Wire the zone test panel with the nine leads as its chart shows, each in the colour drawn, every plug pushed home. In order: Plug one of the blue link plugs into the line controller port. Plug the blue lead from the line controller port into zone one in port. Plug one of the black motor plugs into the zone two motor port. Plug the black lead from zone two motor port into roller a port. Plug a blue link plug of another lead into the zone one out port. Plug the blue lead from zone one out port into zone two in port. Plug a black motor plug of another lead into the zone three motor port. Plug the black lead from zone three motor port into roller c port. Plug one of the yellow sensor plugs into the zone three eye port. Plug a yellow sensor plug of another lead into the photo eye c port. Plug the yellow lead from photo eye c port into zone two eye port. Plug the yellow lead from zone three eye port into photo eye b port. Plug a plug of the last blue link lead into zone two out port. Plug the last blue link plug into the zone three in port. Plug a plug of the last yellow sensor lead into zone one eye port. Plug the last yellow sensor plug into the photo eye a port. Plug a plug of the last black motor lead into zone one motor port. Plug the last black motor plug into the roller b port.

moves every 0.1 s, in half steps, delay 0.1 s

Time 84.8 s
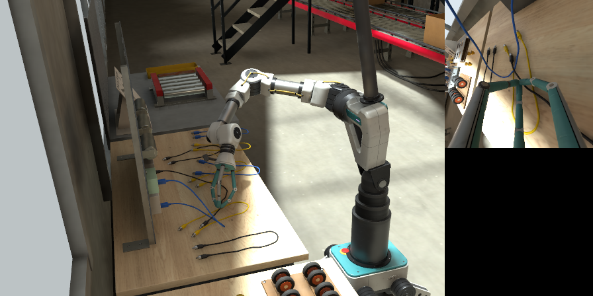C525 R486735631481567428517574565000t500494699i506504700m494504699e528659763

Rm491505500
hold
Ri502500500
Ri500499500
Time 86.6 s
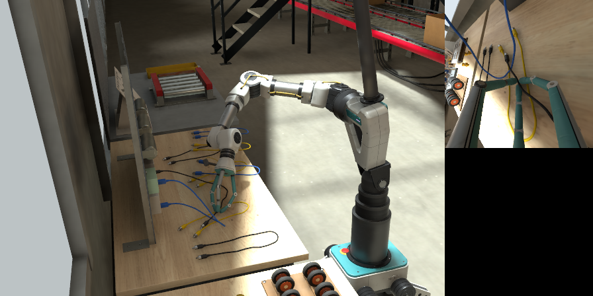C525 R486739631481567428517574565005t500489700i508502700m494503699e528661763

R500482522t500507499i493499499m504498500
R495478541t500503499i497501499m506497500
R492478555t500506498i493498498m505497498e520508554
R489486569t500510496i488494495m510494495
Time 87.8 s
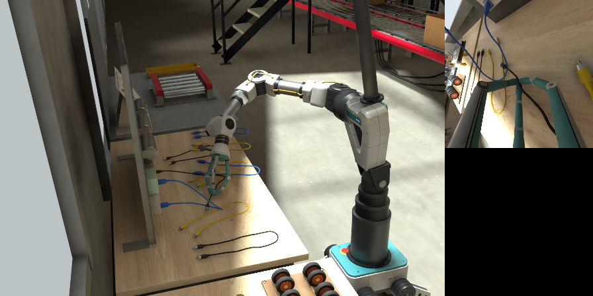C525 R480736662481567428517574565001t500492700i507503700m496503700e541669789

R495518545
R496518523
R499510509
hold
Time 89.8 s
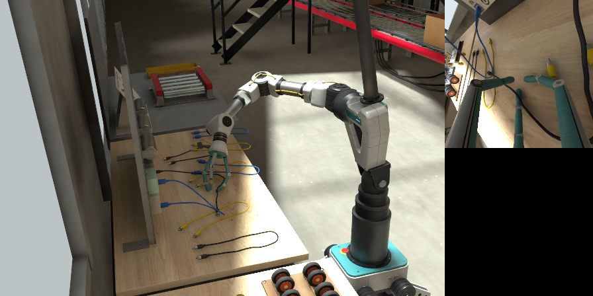C525 R479737670481567428517574565028t500482700i519511700m482511700e544670794

R507444512i498499500m502499500
R506452510i497498499m502498499
R505468507m502498499
hold
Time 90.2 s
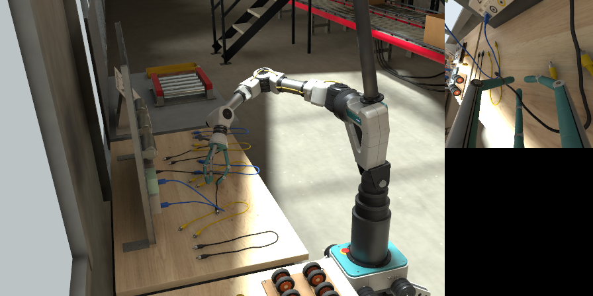C525 R479729672481567428517574565025t500482700i517510699m484510700e545667795

hold
hold
hold
hold
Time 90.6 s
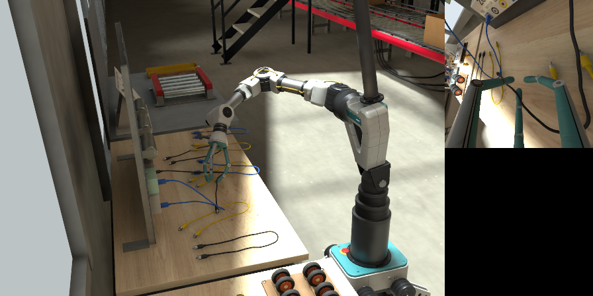C525 R479729672481567428517574565025t500482700i516510699m484510700e545667796

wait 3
R501496497t500506500i496497500m504497500
R501494497
R502492499t500506500i496498500m504497500
R504490498t500506500i496498500m505497500
R504490498t500506500i496498500m505497500
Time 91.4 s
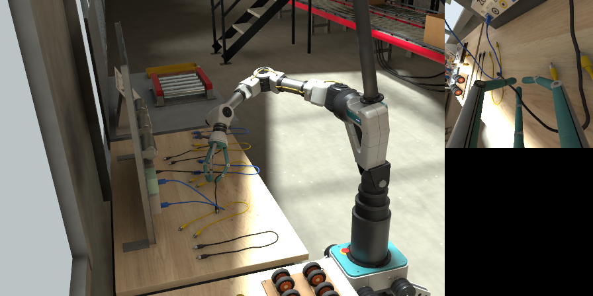C525 R479728672481567428517574565013t500489700i512507699m488507700e545666796

R502488495t500506500i496498500m505497500
R502484480t500506500i496498500m505497500
R504480462t500506500i496498500m505497500
R506474446t500506499i496497500m506497499
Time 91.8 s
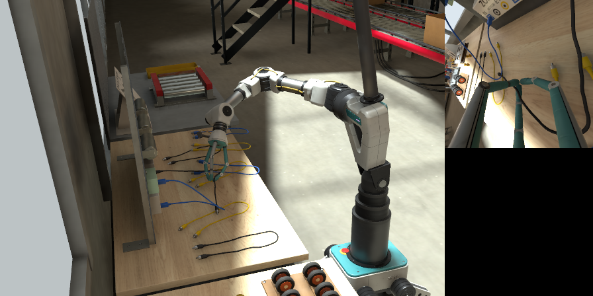C525 R479726670481567428517574565001t500496700i507505699m493504700e544665794

R507472437i496497500m506496499
R507470432t500505499i495496500m507495499e471474456
R506468431i494496499
R505462433i493495499
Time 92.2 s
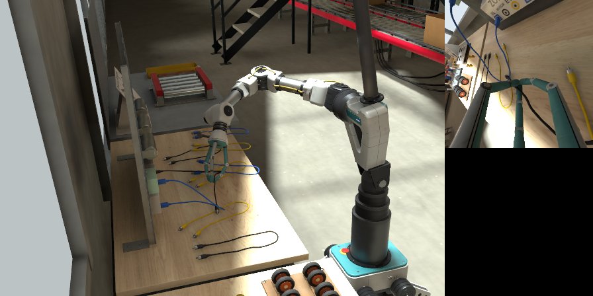C525 R480722660481567428517574565000t500497701i506504701m495504702e540661787

R507458437t500507497i493495497m508494496
R504454440t500512495i488492494m514491493
R503450443t500516493i483489491m519488490
R501448444t500516493i482489491m519488490
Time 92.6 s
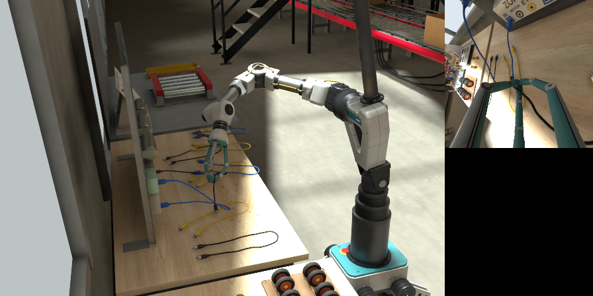C525 R480716650481567428517574565000t500497701i505504701m496504701e536656779

R503448445m519488491
R504452446
R503456454
R504470468
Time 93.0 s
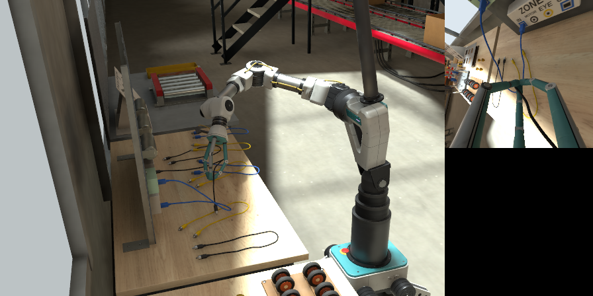C525 R480708641481567428517574565000t500498700i505504701m496504701e534651772

hold
R502492495
hold
hold
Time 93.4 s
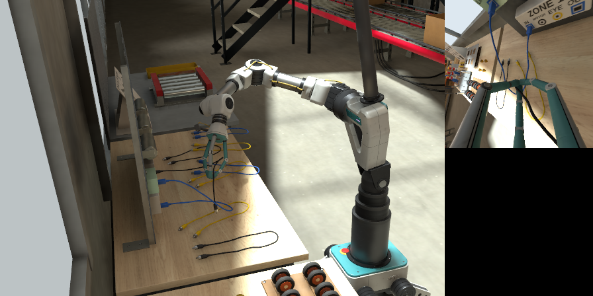C525 R480705638481567428517574565000t500498700i505504701m496504701e533650771

hold
hold
hold
hold
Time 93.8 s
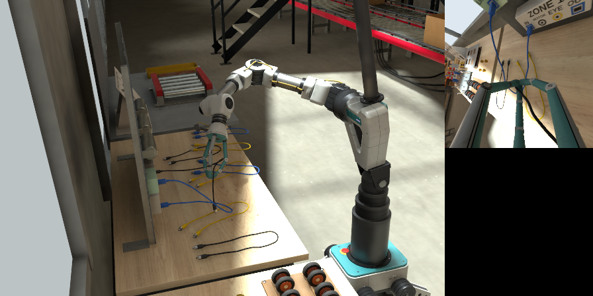C525 R480705638481567428517574565000t500498700i505504701m496504701e533650771

hold
hold
hold
hold
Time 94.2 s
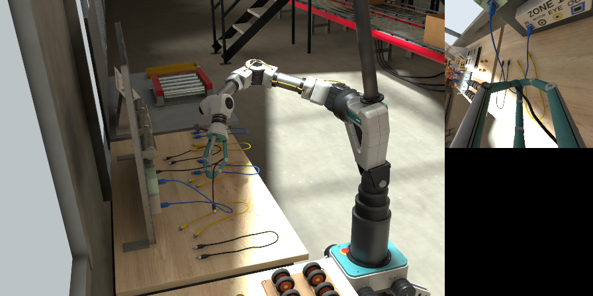C525 R480705638481567428517574565000t500498700i505504701m496504701e533650771

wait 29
R505494476
R509492453e490486465
R511484433e484480446
R512478428
R511464437
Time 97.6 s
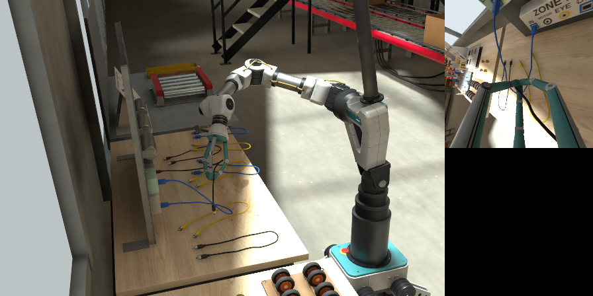C525 R481704631481567428517574565000t500498700i505504701m496504701e531646763

R512454450
R509460468
R507476484
hold
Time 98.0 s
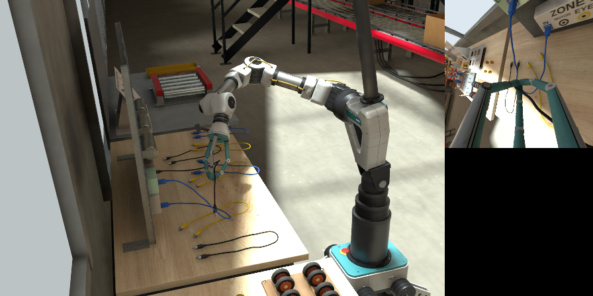C525 R483698624481567428517574565000t500498700i505504701m496504701e531643758

hold
hold
hold
hold
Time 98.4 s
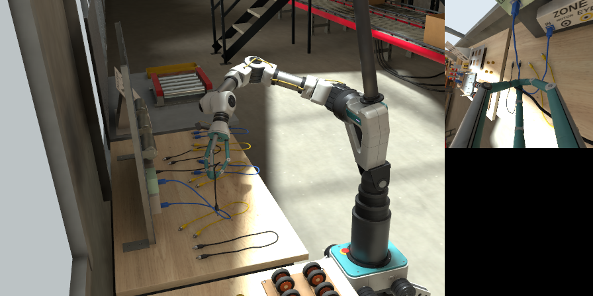C525 R483698623481567428517574565000t500498700i505504701m496504701e531643758

hold
hold
hold
hold
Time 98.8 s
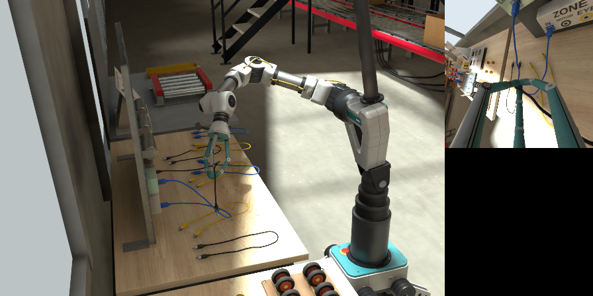C525 R483698623481567428517574565000t500498700i505504701m496504701e531643758

hold
hold
hold
hold
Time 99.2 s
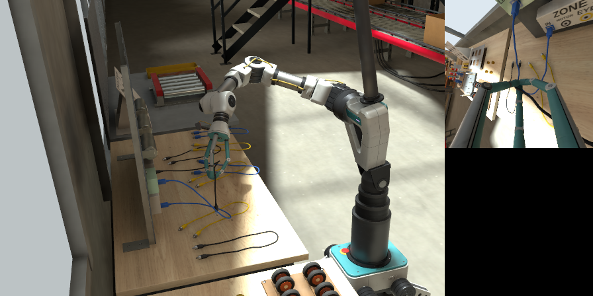C525 R483698623481567428517574565000t500498700i505504701m496504701e531643758

hold
hold
hold
hold
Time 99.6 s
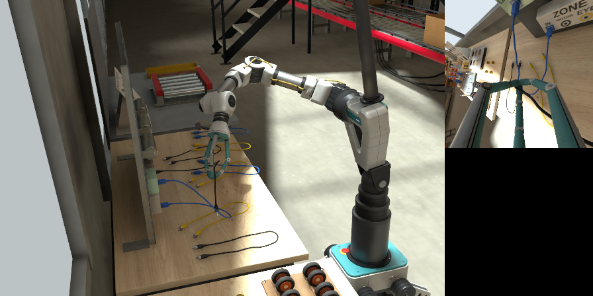C525 R483698623481567428517574565000t500498700i505504701m496504701e531643758

hold
hold
hold
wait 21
R496498521
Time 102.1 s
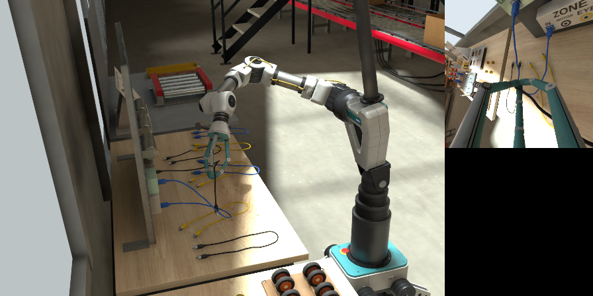C525 R483698623481567428517574565000t500498700i505504701m496504701e531643758

R487500547
R478502574
R475504586
R471512592
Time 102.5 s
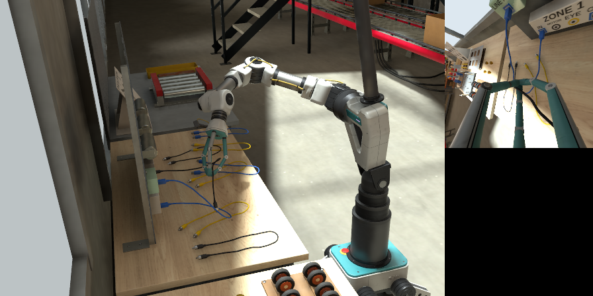C525 R479698633481567428517574565000t500498700i505504701m496504701e532646766

R469522588500502500500
R470538579500508500500e516532554
R473552565500514500500
R476562551501516502500
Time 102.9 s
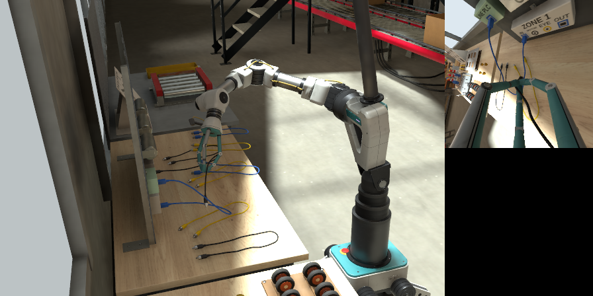C525 R474704647478567429520574564000t500498700i505504701m496504701e535651776

R481568542501518502500
R486572540500514500500
R494572539500510500500
R502570542
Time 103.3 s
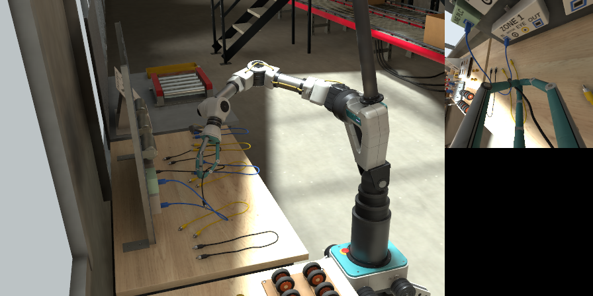C525 R470716655472567431525575562000t500498700i505504701m496504701e537655780

R509566544
R514562544
R516562545e519532536
R516562543e518534534
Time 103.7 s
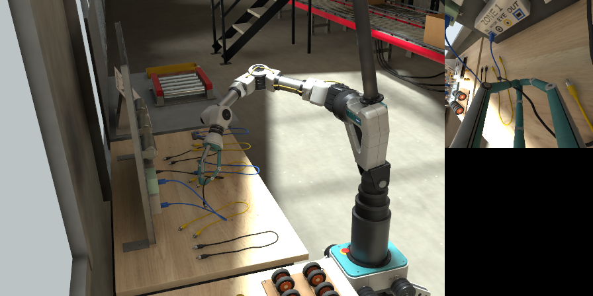C525 R471727662471567431525575562000t500498700i505504701m496504701e539661786

R516562539e517536530
R512558530e511538521
R507550517t500515494i483489492e505534511
R504528505t500507496i490493494m511492494e498524501
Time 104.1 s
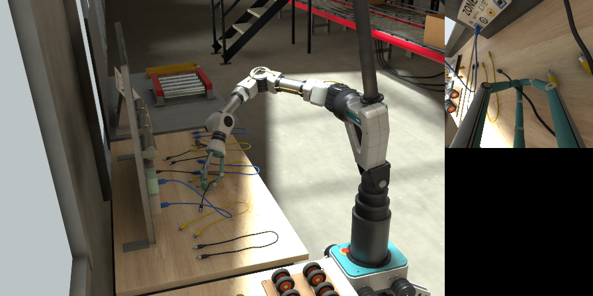C525 R473737668472567431525575562000t500498700i505504701m496504701e541666790

R503510497t500492498i504501497m496500497e497514499
R501496493t500483499i513506499m487506498e496508495
R503490492502500499500t500484500i513507500m486507499
R506490489509500496500m490506501
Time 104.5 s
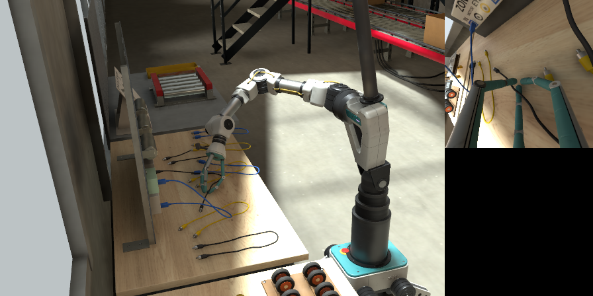C525 R473738667472567431525574562022t500482699i515509699m485508699e541666790

R514492486519500492500
R521490478530500488500i501501500
R528488473537500485500
R528486473541502483500
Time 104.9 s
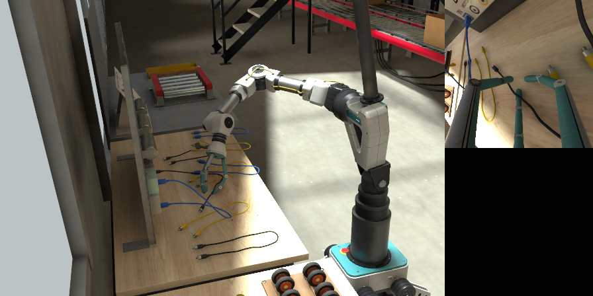C525 R476738665476577440529564571029t500479699i519511699m482511700e537657782

R525482477541502483500
R521468483530502490500
R518452486
R515442494507500497500
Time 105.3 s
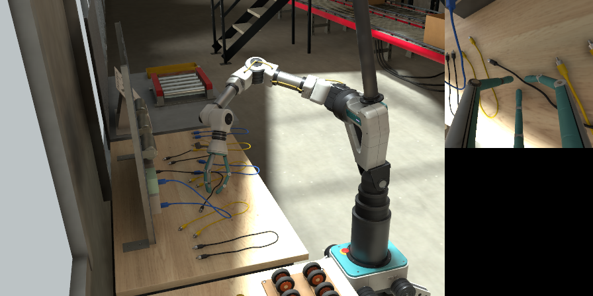C525 R479735663481588456534548581029t500479699i519511699m482511700e534646771

R511440495
R506456498
hold
R504490498
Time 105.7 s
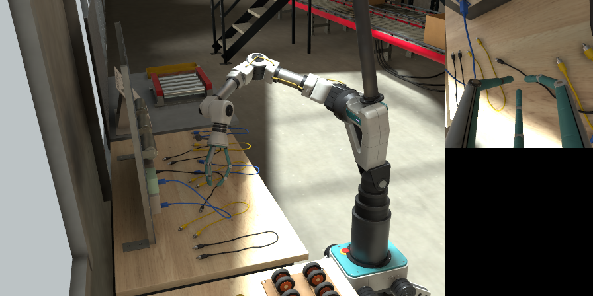C525 R481727663482588457534547582029t500479699i519511699m482511700e535643771

hold
hold
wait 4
R493494492493496503500t500505500i496498500m505497500
R481488484485492506500
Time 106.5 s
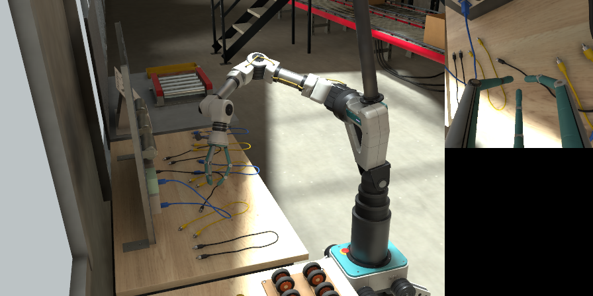C525 R480727662482588456533548581027t500480699i518510699m483510700e535643771

R470486473475486508500t500504500i496498500m505497500
R462486466470482510500t500504500i496498500m505497500
R464500459466482512500t500504500i496498500m505497500
R468514455466482512500t500504500i496498500m505497500
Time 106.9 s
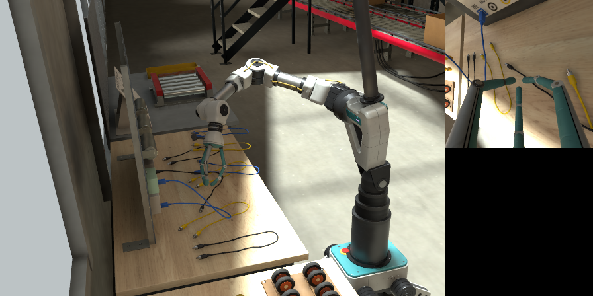C525 R475724656483579442524561576013t500487699i512507699m490506700e534653774

R477528455468484511500t500504500i496498500m505497500
R486532460471486510500t500504500i496498500m505497500
R493524473481492508500t500504500i496498500m505497500
Rt500504500i496497500
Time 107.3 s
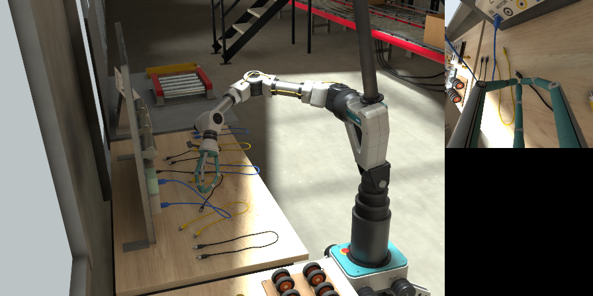C525 R471729649485568428515573566002t500492699i508505699m496503700e532667775

Rt500505500i496497500
Rt500505500i496497500
Rt500503499i496498499m505497498
Rt500505498i493496497m508495497
Rt500506498
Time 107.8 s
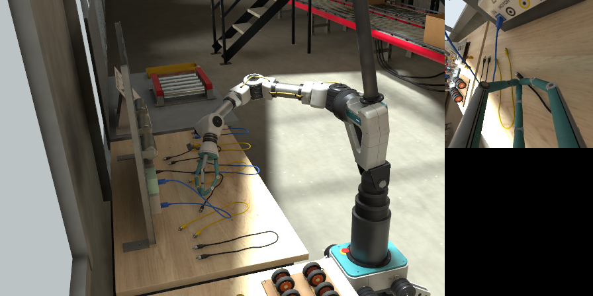C525 R471729648484567427514574565000t500494700i506503700m496503701e532668775

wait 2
R500506485500502500500t500505498e495500489
R499514470500504500500
R496522458500506500500
R495524457500506500500
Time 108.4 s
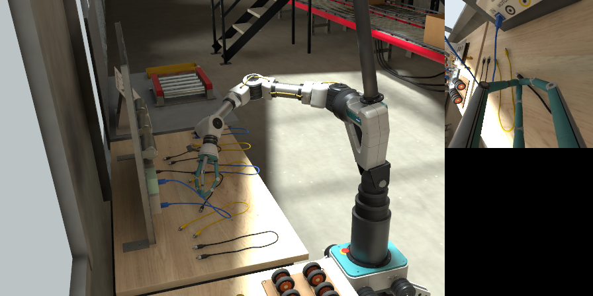C525 R471731645483567428515574565000t500494700i506503700m496503701e531667772

R496524463
R497522471
R501516480t500500498i498499498m502499497
Rt500492499i505503499m494503498
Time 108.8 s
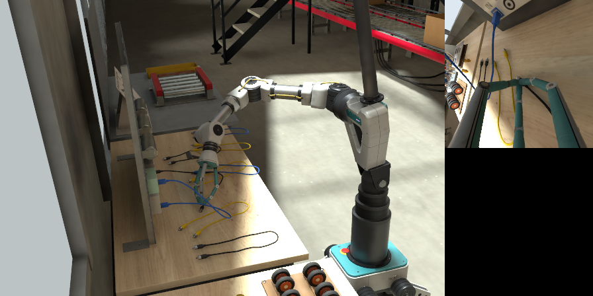C525 R470736640482567428516574565000t500494699i506503700m496503700e529669767

Rt500488500i510506500m488507499
Rm489506501
hold
Rm498501500
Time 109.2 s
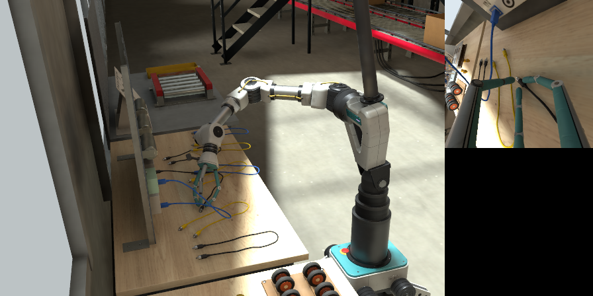C525 R470736639482567428516575565023t500482699i516509700m484509700e529669767

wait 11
R506496515496500500500t500501499i497499499m502499499
R510496530492500501500t500506498i492496497m507496497
R513502542490500502500t500501500i499499500m501499500
R514508540490500502500t500503500i496497499m504498500
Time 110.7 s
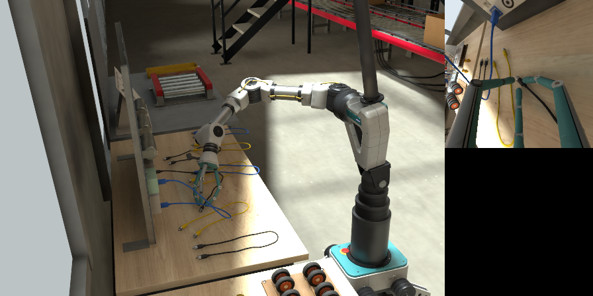C525 R470736642482565426516576563014t500486698i511507698m488507697e531672772

R511516526t500498502i503502502m498501502
R507520512496500502500t500502500i497498500m502499500
R503518503t500500501i500500501m500500501
R503512501t500505500i496498500m503498500
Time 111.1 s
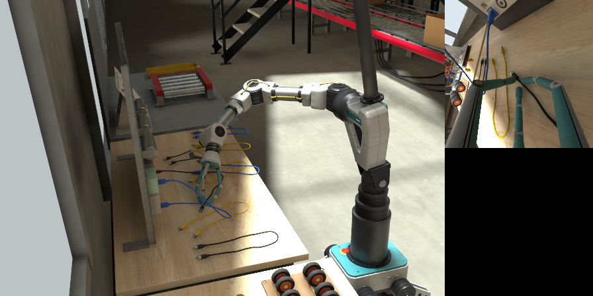C525 R471738646481562424515579560014t500486699i511506699m488507699e532676776

Ri497498500m503498500
R503504501t500505500i496498501m504499501
Rt500505500i496499501m504499501
R503500501t500505500i496499500m504499500
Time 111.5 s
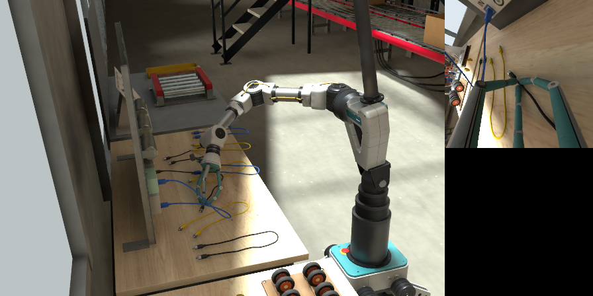C525 R471740647481562424515579560004t500491700i507503700m491503699e533677776

R506496508t500505500i494498500m506499500
R508492519t500506500m507499500
R512492530t500507499i493498499
R512494534t500500499i499501498m502501498
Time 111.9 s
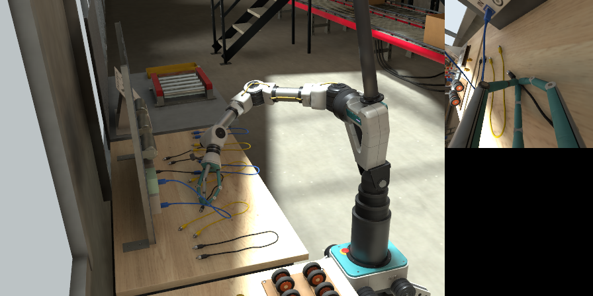C525 R472739649481562424515579560001t500494701i507503702m492503701e534676779

R511494526t500492498i504504497m497504497
Rt500484498i510507497m491507497
R505492502t500488499i511508498m490507498
R502488499t500495500i506503500m494503500
